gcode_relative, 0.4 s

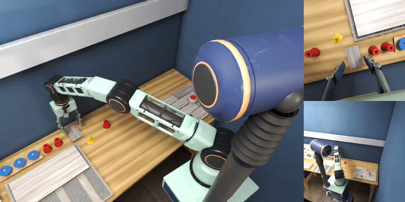R 620 352 68, 0 0 -100, -13 99 0, 72. Base. Camera -151 418 975, 56 -41 -72, -56 -83 4

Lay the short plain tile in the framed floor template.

G91 G1 X-0.2 Y0.1 Z-33.2
